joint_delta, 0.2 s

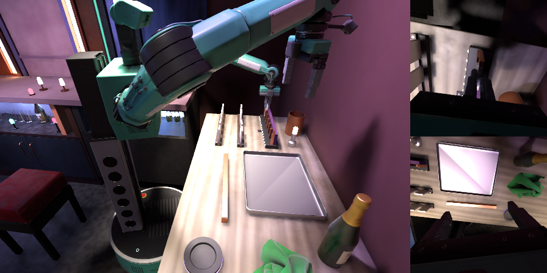R joints 149 52 -128 85 -59 105 -155, 550 -423 430, 0 0 -100, 0 -100 0, 110. L joints 103 14 -123 54 -61 75 -76, 772 155 101, 0 0 -100, 95 -30 0, 9. Torso joints 611. Base. Camera 207 -924 614, 14 84 -53, 99 -17 -1

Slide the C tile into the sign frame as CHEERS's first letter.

L499498500498500500500517 B500500500
